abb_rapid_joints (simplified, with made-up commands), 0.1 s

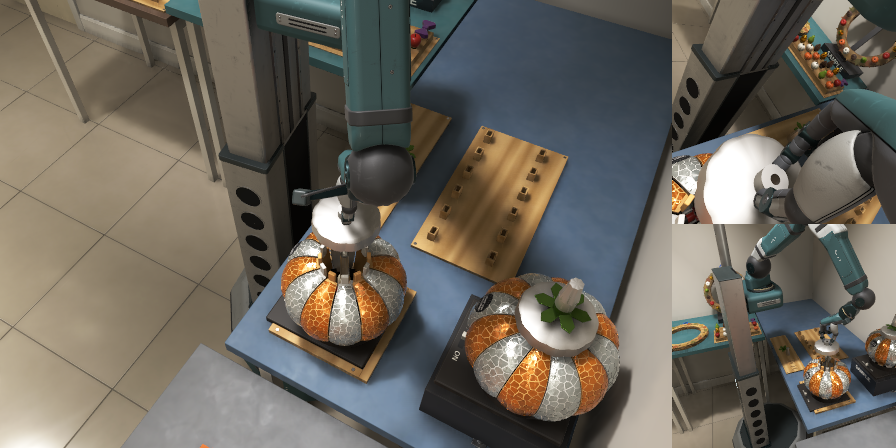R joints 62 46 101 71 -171, 222 -343 291, -9 -3 -100, -37 93 0, 10, tips 16 29 124, 15 63 125, 6 45 63. Torso joints 935. Base. Camera 419 -863 978, -23 56 -79, 92 38 0
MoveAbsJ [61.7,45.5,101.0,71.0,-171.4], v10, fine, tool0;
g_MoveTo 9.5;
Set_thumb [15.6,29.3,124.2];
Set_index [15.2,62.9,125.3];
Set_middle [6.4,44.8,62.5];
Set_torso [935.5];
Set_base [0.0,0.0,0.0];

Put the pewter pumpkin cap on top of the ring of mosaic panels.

MoveAbsJ [62.0,48.2,98.3,70.9,-171.2], v150, fine, tool0;
g_MoveTo 0.0;
Set_thumb [16.6,44.6,119.6];
Set_index [17.8,48.5,120.6];
Set_middle [6.3,44.3,63.2];
